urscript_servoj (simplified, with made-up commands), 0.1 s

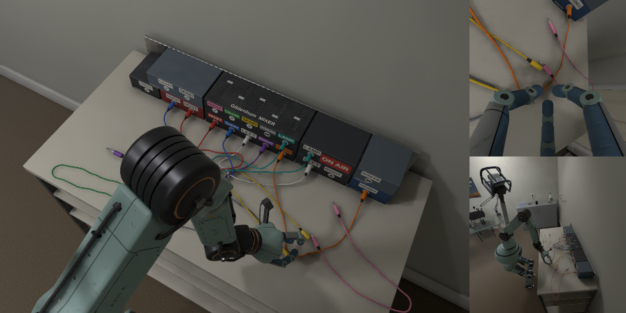R joints 17 36 130 31 -43 60, 434 -245 65, 51 -55 -66, -41 -83 37, 18, tips 0 -17 147, 15 8 146, -15 9 147. Torso joints 234. Base. Camera 63 -262 1046, 46 24 -86, 48 -88 2
servoj([0.2929, 0.6296, 2.2727, 0.5387, -0.7511, 1.0467])
rq_move(223)
set_thumb([0.000, -0.017, 0.147])
set_index([0.015, 0.008, 0.146])
set_middle([-0.015, 0.009, 0.147])
set_torso([0.234])
set_base([0.000, 0.000, 0.0000])

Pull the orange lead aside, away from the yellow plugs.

servoj([0.3073, 0.6691, 2.2423, 0.5282, -0.7576, 1.0528])
set_middle([-0.014, 0.008, 0.146])
set_base([0.000, 0.000, -0.0001])
